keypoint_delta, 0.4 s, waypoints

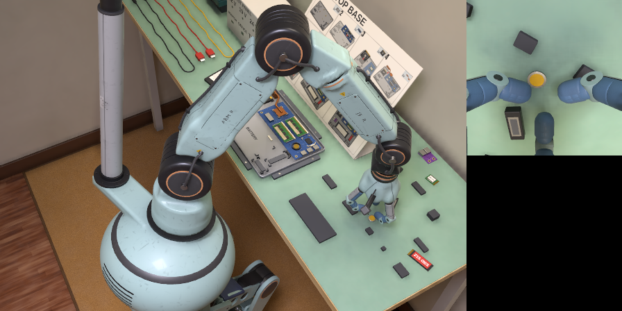R 338 1170 774, 0 100 0, -48 0 88, 27, tips 0 -21 133, 19 11 132, -19 11 133. Base. Camera 1199, 0 78 63, 100 0 0

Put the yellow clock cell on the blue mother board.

R506512494498499504502499496t500500500i500500501m500500500 B500500500
